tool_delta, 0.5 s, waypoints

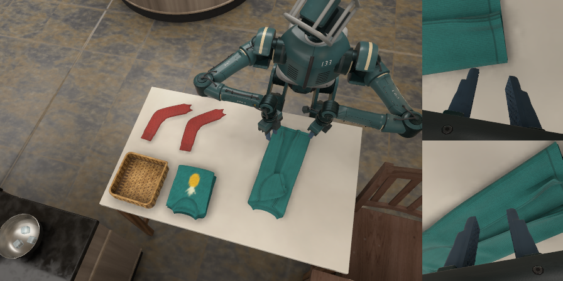R 168 1315 702, 12 98 -16, 71 3 71, 34. L 362 1336 715, -10 99 4, 71 4 70, 34. Base. Camera 1407, -7 88 46, 100 8 0

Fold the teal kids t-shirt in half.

R534560507491504467500 L511496513501503470500 B499500500
